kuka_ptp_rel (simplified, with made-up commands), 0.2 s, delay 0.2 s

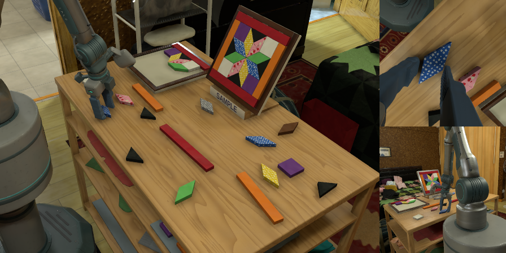R joints 35 21 141 49 14 -10, 360 -174 20, 22 7 -97, 93 30 23, 46. Torso joints 79. Base. Camera -348 -1160 840, 60 52 -61, 66 -75 2

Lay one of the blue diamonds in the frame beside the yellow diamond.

PTP_REL {A1 0.29, A2 0.07, A3 0.01, A4 0.78, A5 0.28, A6 -0.96}
GRIP(33.9)
